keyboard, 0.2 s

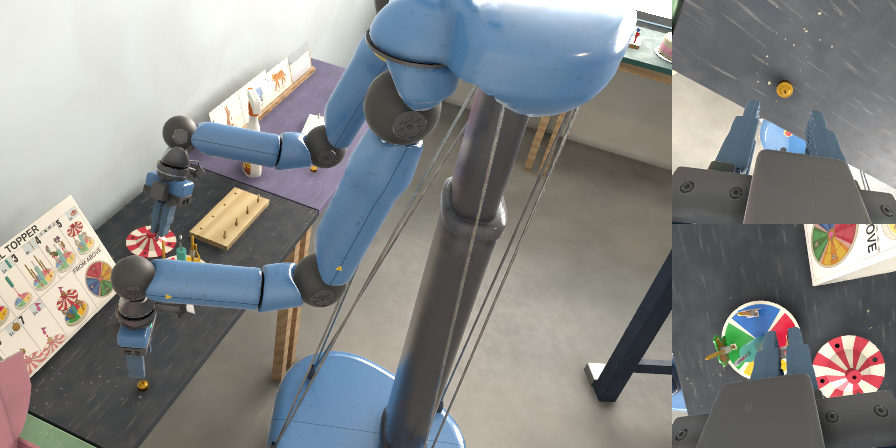R -279 1002 1180, -16 91 -37, -92 0 39, 10. L -251 1049 845, -2 100 3, 0 -3 100, 46. Base. Camera 1141, 7 62 78, 99 -12 0

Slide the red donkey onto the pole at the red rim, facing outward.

R> f1 x4
